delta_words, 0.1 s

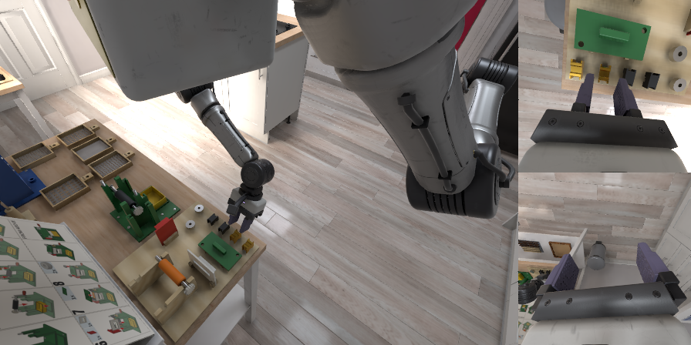R 476 406 518, -2 100 7, 91 4 -41, 94. L -42 657 422, -30 88 -37, -78 0 62, 34. Base. Camera 721, 2 72 69, 100 -3 0

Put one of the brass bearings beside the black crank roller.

R right 0 L down 2 tipaway 0 B500500500
